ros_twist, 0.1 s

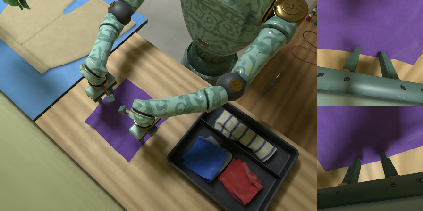R 653 -130 28, 0 3 -100, 100 -2 0, 44. L 657 92 28, 0 1 -100, -100 2 0, 44. Base. Camera 855 307 933, -32 -26 -91, -65 76 1

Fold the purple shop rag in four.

right_twist: {linear: {x: 0.003, y: -0.009, z: -0.034}, angular: {x: 0.01, y: 0.02, z: -0.10}}
right_gripper: {position: 0.044}
left_twist: {linear: {x: 0.004, y: -0.005, z: -0.031}, angular: {x: 0.00, y: 0.00, z: 0.00}}
left_gripper: {position: 0.044}
cmd_vel: {linear: {x: 0.000, y: 0.000}, angular: {z: 0.00}}
